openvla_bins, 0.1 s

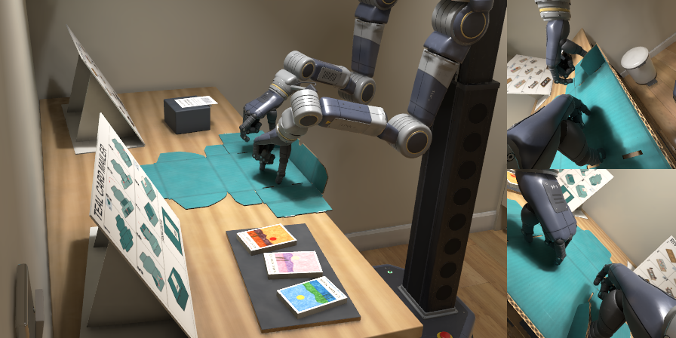R 10 -78 1717, -15 91 38, -83 10 -55, 35, tips 14 12 111, 15 81 112, 6 43 75, -10 40 66, -21 39 59. L 46 9 1597, -17 92 35, 47 38 -79, 45, tips 13 -7 124, 13 -90 125, 6 -43 73, -10 -41 65, -21 -40 58. Base. Camera 1544, 3 -90 -43

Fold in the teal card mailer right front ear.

135 136 123 131 131 120 92 128 128 128 128 128 128 128 128 128 128 128 128 128 128 128 128 128 128 128 128 128 129 128 128 128 128 128 128 128 128 128 128 128 128 128 128 128 128 128 128
